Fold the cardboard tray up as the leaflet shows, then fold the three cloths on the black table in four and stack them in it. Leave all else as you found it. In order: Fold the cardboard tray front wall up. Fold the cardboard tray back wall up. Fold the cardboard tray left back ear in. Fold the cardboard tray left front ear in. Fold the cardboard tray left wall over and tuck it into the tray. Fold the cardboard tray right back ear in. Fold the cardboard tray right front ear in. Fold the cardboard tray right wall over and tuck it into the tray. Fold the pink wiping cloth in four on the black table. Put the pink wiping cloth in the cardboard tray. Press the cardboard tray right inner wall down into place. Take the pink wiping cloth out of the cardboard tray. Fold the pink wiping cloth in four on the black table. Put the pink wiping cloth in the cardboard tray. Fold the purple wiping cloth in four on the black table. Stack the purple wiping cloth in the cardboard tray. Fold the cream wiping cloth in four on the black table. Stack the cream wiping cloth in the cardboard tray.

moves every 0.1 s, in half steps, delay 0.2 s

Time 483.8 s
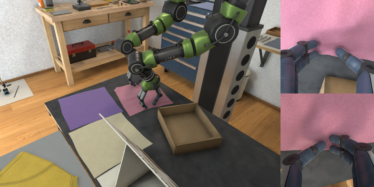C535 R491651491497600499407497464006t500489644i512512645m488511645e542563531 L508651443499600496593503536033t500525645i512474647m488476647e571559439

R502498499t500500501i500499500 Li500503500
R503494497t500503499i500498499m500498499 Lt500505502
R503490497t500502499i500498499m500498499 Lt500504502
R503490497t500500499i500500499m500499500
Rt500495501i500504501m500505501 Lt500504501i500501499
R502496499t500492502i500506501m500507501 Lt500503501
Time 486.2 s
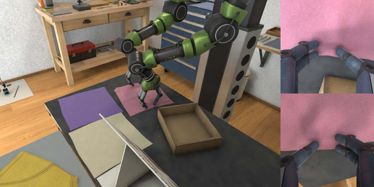C535 R491650490497600499407497464030t500476645i512522646m488523646e542563532 L509651443499600496593502536031t500525645i512477646m488476647e571559439

Rt500499500i500502500m500502500 Lt500502501i500499500m500499499
R502502499t500498500i500503500m500503500 Lt500504501i500498500m500498499
R502504499m500502500 Lt500503501m500499499
R500506500t500497500i500503500m500503500 Lt500506501i500497500m500497500
R500506500 Lt500507501
R500508500t500497500 L504508501
R503506501500500500500t500496501i500502500m500501500 Lt500507501
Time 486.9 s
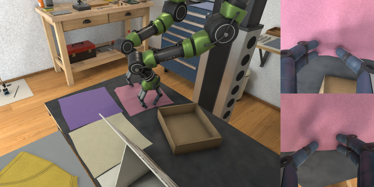C535 R491651490497600499407497464034t500474645i512525646m488525646e542563531 L508651443499600496593502536033t500525645i512475646m488475646e571559439

Rt500495501m500502500 Lt500508501i500498500m500498500
Rt500497501i500500501m500500501 Lt500505501i500500501m500500501
Rt500502501i500496500m500496500 Lt500497501i500504500m500504500
R503506501t500503501 L506506500
Ri500495500m500495500 Lt500496501i500506500m500505500
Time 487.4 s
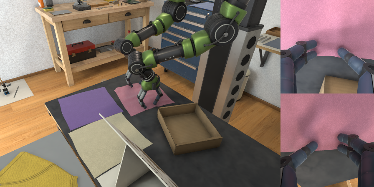C535 R491651490497600499407497464037t500473644i512527647m488527647e541563531 L508651443499600496593502536039t500529645i512473647m488473647e571559439

Rt500504501i500495500m500495500 Lt500495500i500505500m500505500
Ri500495500m500495500 Lt500495500i500505500m500505500
R500506500t500504500i500495500m500495500 Lt500495500i500505500m500505500
Rt500505500i500495500m500495500 L499506498t500496500i500505500m500505500
Ri500495500m500495500 Lt500496500i500505500m500505500
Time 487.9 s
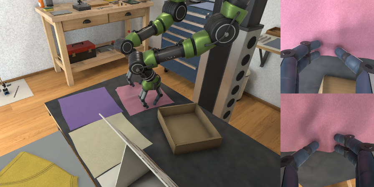C535 R491651490498600499407498464028t500475645i512520646m488520647e541563531 L509651443499600496593502536025t500522645i512480647m488480647e571559439

Rt500505500i500495500m500495500 Lt500496501i500505500m500505500
Rt500504500i500495500m500495500 L502506499i500505500m500505500
Rt500504500i500495500m500495500 Lt500497501i500505500m500505500
Rt500504500i500495500m500495500 L502508499t500496500i500505500m500505500
R500504500t500504500i500495500m500495500 Lt500496500i500505500m500505500
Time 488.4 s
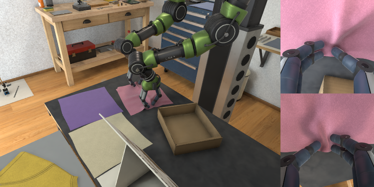C535 R491651490498600499407498464016t500480645i512513647m488513647e541563531 L509651443499600496593502536012t500516645i512487647m488487647e571559439

R500506500t500504500i500495500m500495500 Lt500496501i500505500m500505500
Rt500504500i500495500m500495500 L502506499t500497501i500505500m500505500
Rt500504500i500495500m500495500 Lt500496501i500505500m500505500
Rt500504500i500495500m500495500 Lt500496500i500505500m500506500
Rt500504500i500495500m500495500 Lt500501500i500505500m500506499
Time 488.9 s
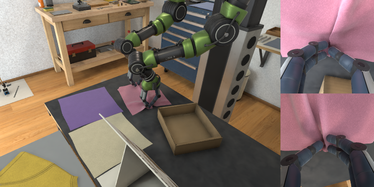C535 R491651490497600499407497464005t500484645i512506646m488506646e541563531 L509651443499600496593503536000t500510645i512493647m488493647e571559439

Rt500504500 Lt500498499i500502499m500503498
Lt500494498i500504498m500505497
Rt500505500 Lt500491497i500505497m500507497
Rt500502499i500498499m500498499 Lt500491497
Rt500506498i500495498m500495498
R501506502t500509496i500492496m500492496 Li500505498
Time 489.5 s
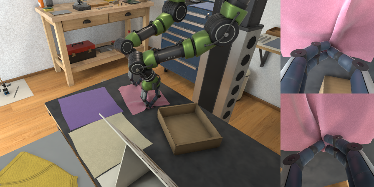C535 R491651490497600499407497464000t500486646i512502647m488502647e541563531 L509651443499600496593503536000t500508645i512497646m488496647e571559439

Rm500493497
hold
Ri500493497 L504506499
R503506501
hold
L502508499
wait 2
L504506499
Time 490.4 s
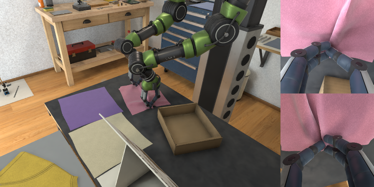C535 R491651490497600499407497464000t500487645i512501647m488500646e541563531 L509651443498600496593503536000t500506644i512498646m488498646e571559439

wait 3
R503502501499500503500t500513495i500489495m500491496 L504502501501500502500t500489495i500508496m500509496
R503498501499502504500t500519491i500485492m500487493 L504498501502502506500t500484492i500512494m500513493
R503492501498502507500m500486493 L504492501503502508500t500484491
R503484501498502507500i500485492 L504484499501502510500i500513494m500513493
R505478502496502512500 L504478499498502513500
R507474502495502515500 L503474501497504516500
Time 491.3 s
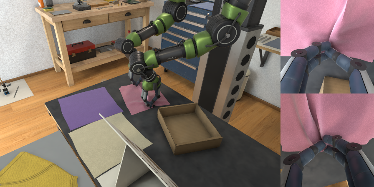C535 R491650490496600498406495465000t500489645i512500646m488499646e543564532 L509651443496600497593505535000t500504644i512499645m488499646e574560438

R510470503494504519500 L503468501493504517500
R508464504494504519500 L501464502494504519500
R507460502494504519500 L500460500492504520500
R507458502492504520500 L500460500494504519500
R509460501492504520500 L499460498494504519500
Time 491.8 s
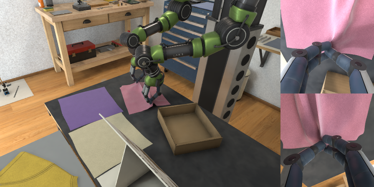C535 R492645490485599495407484467000t500489645i512499646m488499646e550563538 L509645443485599495593516533000t500504643i512499646m488499646e583562439

R507460502494504519500 L497460499494506519500
R505460502494506519500 L496460501494506519500
R501458504494508519500 L492458503494508519500
R500458506494510519500 L486456503494510519500
R497456510496510518500 L482456504494510519500
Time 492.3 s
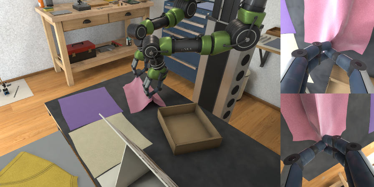C535 R492636490471595491409469471000t500489645i512499646m488499646e558562545 L508636443471595491591531528000t500504643i512499646m488499646e593563439

R496456512496510518500 L479458506496510518500
R494460513496510518500 L476460509496510518500
R492466513496510518500 L474466509496510518500
R492472513496510518500 L472470510496510518500
R490476514496512514500 L470478511496512514500
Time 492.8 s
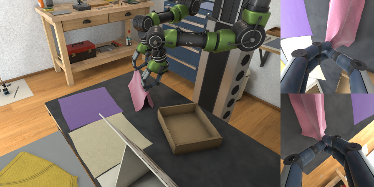C535 R491627492457590490412456479000t500489645i512499646m488499646e564560551 L503627444457590490587544521000t500504643i512499646m488499646e597563439

R490482514497514510500 L468482511497512510500
R488484515500514506500 L465486510499514504500
R486488515501514504500 L464486511499514503500
R483488517501514504500 L460486514501514502500
R481488517499514503500 L459488517499514503500
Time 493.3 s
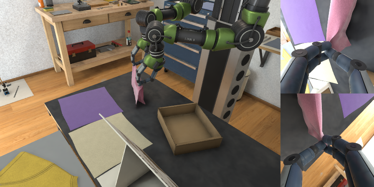C535 R488622495448585493416448488000t500489645i512499646m488499646e568558553 L496622446448585492584552512000t500504643i512499646m488499646e596563439

R479490518499514503500 L455490518501514504500
R480490520499514503500 L454490519499514504500
R478492521501514504500 L452492519499514504500
R476492521501514504500 L450494520499514503500
R473496520501514504500 L448494521501514502500
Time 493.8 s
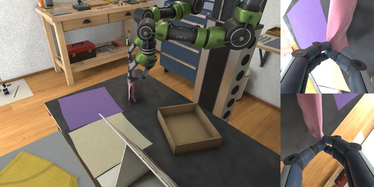C535 R484619499446584498416446497000t500489645i512499646m488499646e568559551 L486619449446584498584554503000t500504643i512499646m488499646e587563440

R475496519499514504500 L448496521501514502500
R484498514499510503500 L465496515501510502500
hold
L499498503
hold
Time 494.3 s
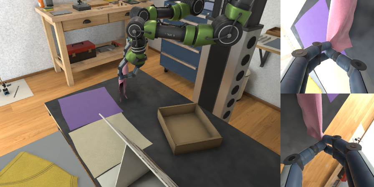C535 R478618504444583504417444505000t500489645i512499646m488499646e568559548 L475619454445583504583555495000t500504643i512499646m488499646e577560442

hold
hold
hold
hold
hold
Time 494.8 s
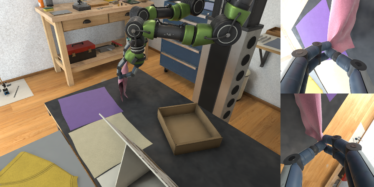C535 R478618504444583504417444506000t500489645i512499646m488499646e568559548 L475618454445583504583555494000t500504643i512499646m488499646e576560442

hold
hold
hold
hold
hold
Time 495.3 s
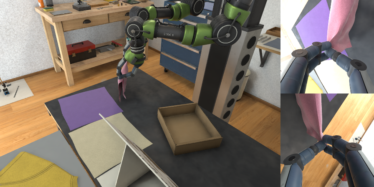C535 R478618504444583504417444506000t500489645i512499646m488499646e568559548 L474618454445583504583555494000t500504643i512499646m488499646e576560442

hold
hold
hold
hold
hold
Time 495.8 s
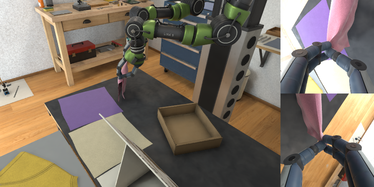C535 R478618504444583504417444506000t500489645i512499646m488499646e568559548 L474619454445583504583555494000t500504643i512499646m488499646e576560442

R506508500501500502500 L506508500501500502500
R511518500501500504500 L512518498499500504500
R516524498502500506500 L516524498500500506500
R519524500500500506500 L518524498500500506500
R521520499 L521520499500500506500
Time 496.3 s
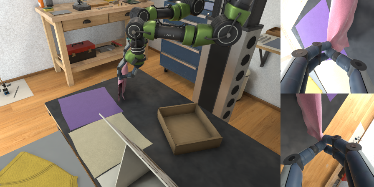C535 R478620504444582504418443506000t500489645i512499646m488499646e568559548 L475620454444583504583556494000t500504643i512499646m488499646e577561442

R523518498499500504500 L523518498
R525516498499500504500 L525516499499500504500
R527516499499500504500 L527514499501500504500
R529516498499500504500 L529516498502500506500
R529516498 L529514498
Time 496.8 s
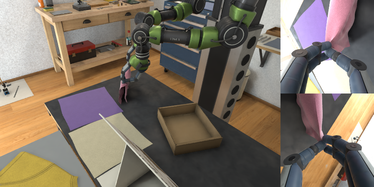C535 R482624504441580505420440506000t500489645i512499646m488499646e571558552 L479624454441581504580559494000t500504643i512499646m488499646e583562441

R532516499501500502500 L531516497
R529518498 L531518497
R531520497 L531522497
R531522497 L529522498
R531522497 L531522497
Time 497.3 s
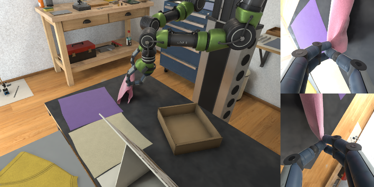C535 R488628503439579505421439506000t500489645i512499646m488499646e572556558 L485628453439579505579561495000t500504643i512499646m488499646e590563440

R531524497 L531522497
R531524497 L531524497
R531526497 L532526499
R532526499499500498500 L532526499499500498500
R531528497 L531526497
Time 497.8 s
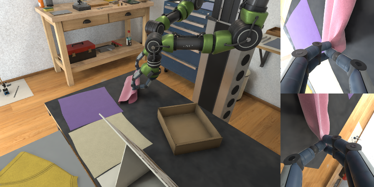C535 R494633503439579505421439506000t500489645i512499646m488499646e571555562 L491633453439579505579561495000t500504643i512499646m488499646e595563439

R531526497 L531528497
R529528498499500498500 L529528498499500498500
R529526498499500496500 L527526499
R527526499 L527526499499500496500
R525524499501500496500 L527526497
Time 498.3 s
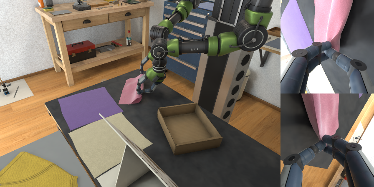C535 R501639502439579505421439506000t500489645i512499646m488499646e568554566 L497639452440580504580560495000t500504643i512499646m488499646e600564439

R525524498501498496500 L525524498501500496500
R523522498 L525522498501500496500
R523520498499500496500 L523520498501500496500
R521518499498500494500 L521518499500500494500
R520516497499500492500 L519516500500500494500
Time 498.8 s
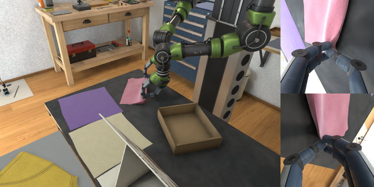C535 R506645502442581504419442505000t500489645i512499646m488499646e565554568 L503645452442581504581558494000t500504643i512499646m488499646e602564438

R518514498499500492500 L518514498499500492500
R516512498499500492500 L516512498499500492500
R513508500500500494500 L512508498
R506504500
hold
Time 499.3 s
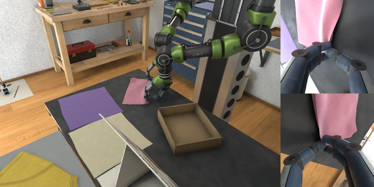C535 R510649502446584504416446506000t500489645i512499646m488499646e564555568 L507649452446584504584554494000t500504643i512499646m488499646e603564438

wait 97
Rm500487493
Rt500514494i500491495m500492495 Lt500491495i500507496m500508496
Rt500507498i500502499m500502499 Lt500500499i500498499m500498499
Rt500501501i500510501m500510501 Lt500507502i500491501m500491501
Rt500499501i500511501m500511501 Lt500507502i500491501m500491501
Ri500510501m500510501
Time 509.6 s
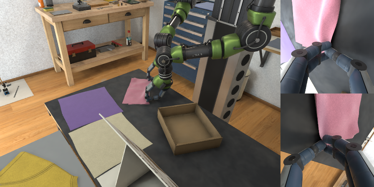C535 R511649501447585504415447506000t500489645i512501646m488500646e564555568 L507649452447585504585553494000t500504643i512498645m488499646e602564438

Ri500505500m500505500
Ri500501500
Rt500497500i500502500m500502500 Lt500504500i500497500m500497500
R502498499 Li500497500m500497500
Rt500496500i500503500m500503500 L504498501i500497500m500497500
R504498501t500496500i500504500m500504500 Lt500504500i500496500m500496500
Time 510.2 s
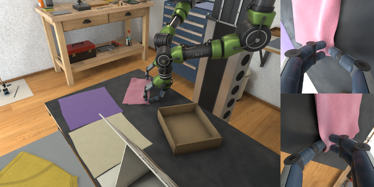C535 R511649502447585504415447506008t500487645i512512647m488512647e564555568 L507649452447585504585553494007t500513645i512489646m488489647e602564438

R506496500 L506496500i500496500m500496500
R508494499t500495500i500505500m500505500 L508496499t500505500i500495500m500494500
R508492499 L508494499i500496500m500496500
R506488500499502496500 L506488500499502496500
R504482501499504492500t500499500 L504480499499504492500
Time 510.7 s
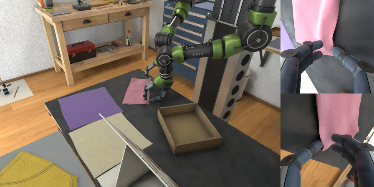C535 R512648501447585504415447506019t500481645i512517647m488517647e563555568 L508648452447585504585553494018t500518645i512483646m488483647e603564438

R504474499498506488500 L502472499498506488500
R504468499500506487500 L502468499499506485500
R502466499500506487500 L502468499499506485500
R500470500500506487500t500501500i500499500 L502470499497506486500
R497476497498516488500 L503478501494514489500
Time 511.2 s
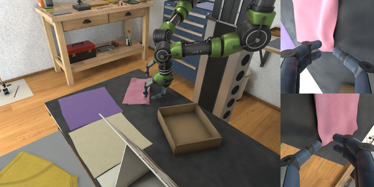C535 R513644501453588505412453509022t500480645i512519647m488519647e566554568 L509644452453588505588547491021t500520645i512481646m488481647e602564438

R494484496496528489500 L502484506489524493500t500499500i500501500m500501500
R487488492494536489500t500504499i500497499m500497499 L501488510487534494500t500497499i500503499m500503499
R480492490495540491500t500501500i500499500m500498500 L500490513486536496500t500498500i500502500m500502500
R472492487495540491500t500504499i500497499m500497499 L499492515485536495500t500496499i500503499m500504499
R467492484495540491500t500500501i500499500m500499500 L499492520484536497500t500500501i500501501m500501501
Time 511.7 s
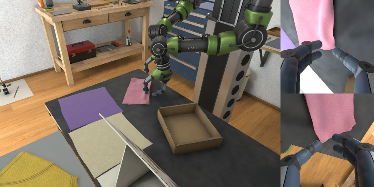C535 R511640501463592509411461525018t500482645i512517646m488518646e569555564 L510640452460592506588540475019t500518645i512483646m488483646e599564439

R464492483495540491500t500503499i500498499m500498499 L495492523484536497500t500497499i500503499m500503499
R462494482495540491500t500500501i500500501m500499501 L496494525486536496500t500500501i500500501m500500501
R461494480495540491500t500503499i500498500m500499500 L496496525485536495500
R461496480495540491500t500500501i500499501m500500501 L496496525485536495500i500500501
R464496481494540489500m500499500 L496496525483536495500
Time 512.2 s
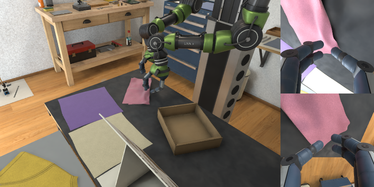C535 R504638497473595516421469552015t500484645i512516646m488516646e567558555 L509638457465593506579533448014t500516645i512485646m488485646e596563440

R466498482494540489500 L498496524486538496500
R468498482494540489500 L498498524488538496500
R472498482495540491500 L497500522490538497500
R476500481497540491500 L497502522490536497500
R478502480495538491500 L497502522492536496500
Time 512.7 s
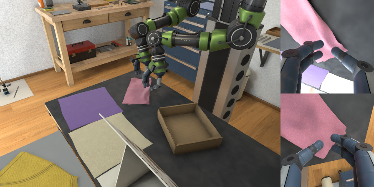C535 R496638493486597518438477575014t500484646i512515647m488515646e562561546 L508638462470595505562524425015t500517646i512485647m488484647e593563441

R480504480494538489500 L497504522492538496500
R479504478494538489500 L497504522492538496500
R481506475494538489500 L497506522492538496500
R482506473495538491500 L496506525492536496500
R484508474495538491500 L495508523492536496500
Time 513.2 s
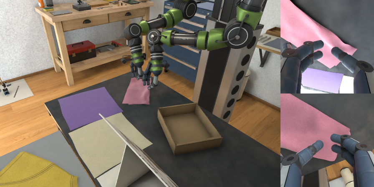C535 R492639489499599517461484591014t500484646i512515647m488515646e557562541 L507639467474596507539517409015t500517646i512485647m488484647e591563443

R485510471494538489500 L496510525492538496500
R488512472494538489500 L498512524492538496500
R487512471494538489500 L496512525492538496500
R489512470495538491500 L497512527494536496500
R489512470495536491500 L496512525494536496500
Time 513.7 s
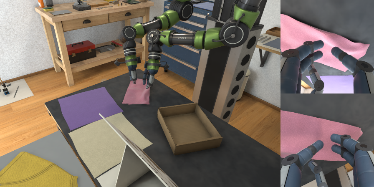C535 R488641482511599512487490599014t500484646i512515647m488515646e551563538 L506641472479598508512511401015t500517646i512485647m488484647e588562445

R493510479495526493500 L498510518495526498500
R498504488497514497500
hold
hold
hold
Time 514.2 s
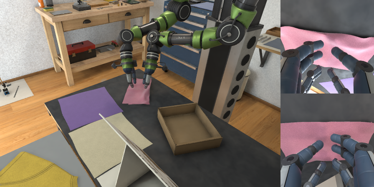C535 R486643478518598506507493599014t500484646i512515647m488515646e548563535 L505643476483598508493507400015t500517646i512485647m488484647e586562447

hold
hold
R503508501 L503508501
R505516502 L504516501
R507522502 L504520501
R506520500 L504520501
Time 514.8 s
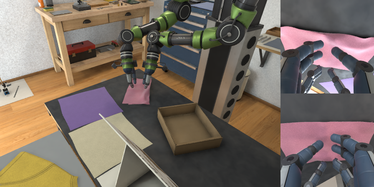C535 R486644477518598506507493599014t500484646i512515647m488515646e548563536 L505644476483598508493507400015t500517646i512485647m488484647e586562447

R504518501 L503518501
R502514499 L503516501
R503512501 L502512499
R502510499 L502510499
R502508499 L502508499
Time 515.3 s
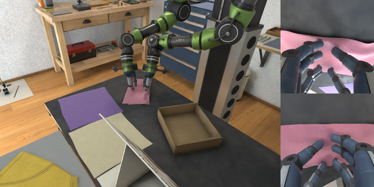C535 R487648478518598506507493599014t500484646i512515647m488515646e547563535 L505648476483598508493507400015t500517646i512485647m488484647e585562448

R502506499 L503508501
hold
hold
L502500499
hold
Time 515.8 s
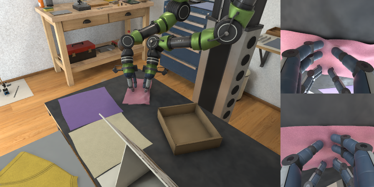C535 R487650478518598506507493600014t500484646i512515647m488515646e547563535 L505650476483598508493507400015t500517646i512485647m488484647e584562448

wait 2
R502500499t500498500i500502500m500502500 Lt500501500i500498500m500499500
R503504501 L502502499
R504506501 L502504499i500497500
R504508501 L500506500
R504510501t500498500i500502500m500502500 L500508500t500502500i500496500m500498499
Rt500497500m500501500 Lt500503500i500495500
R503506503t500494500i500504500m500502500 L503506501t500505501i500494501m500497500
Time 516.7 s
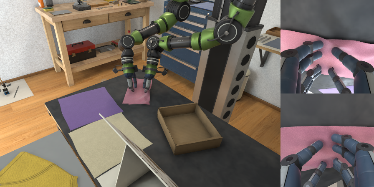C535 R487650477518598505507493600016t500484645i512516647m488517646e547563535 L505650476483598508493507400016t500517645i512484646m488484647e584561449

Rm500502500 Lt500506501i500494501
Rt500501501i500498501m500496500 Lt500499501i500499501m500504500
R504506501t500501501 L502506499t500497501i500501502
Rt500502501i500497501 Lm500505500
Rt500503501i500496500m500495500 Lt500497501i500503501m500505500
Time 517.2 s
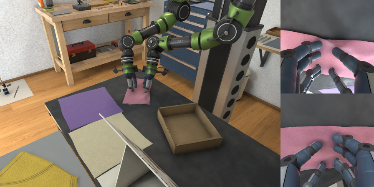C535 R487651478518598505507493600017t500483644i512517646m488517647e547563535 L505650476483598508493507400017t500517645i512483645m488483647e584561449

Rt500503501i500495500m500495500 Lt500496500i500504500m500505500
R503506503t500504500m500495500 Lt500496500i500504500m500505500
Rt500504500i500496500m500495500 Lt500496500i500504500m500505500
Rt500504500i500496500m500495500 Lt500496500i500504500m500505500
Rt500504501m500495500 Lt500496501m500505500
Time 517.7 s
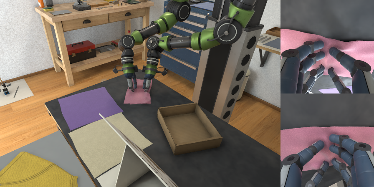C535 R487651477517598505507493600007t500487645i512512646m488510647e547563535 L505650476483598508493507400007t500512645i512486646m488490647e584561449

Rt500504501i500496501m500495500 Lt500496501i500504501m500506500
R504508501t500505500m500494500 Lt500501500i500499500m500506499
Rt500506499i500495500m500494499 Lt500501499m500508499
R503508503t500506499i500499500m500495499 Lt500494498i500504499m500505498
Rt500503498i500498499m500496498 Lt500490497i500506499m500507497
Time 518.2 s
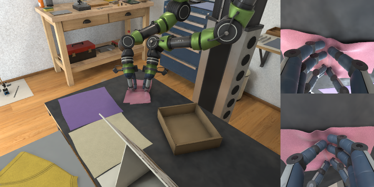C535 R487650477517598505507493600000t500491646i512508647m488505648e547563535 L505650476483598508493507400002t500510646i512487647m488493648e584561449

Rt500506497i500496498m500493497 Lt500488496i500508498m500508495
R503506501t500510496i500493498m500491496 Lt500490496
Rt500510496i500493498
R503506501
hold
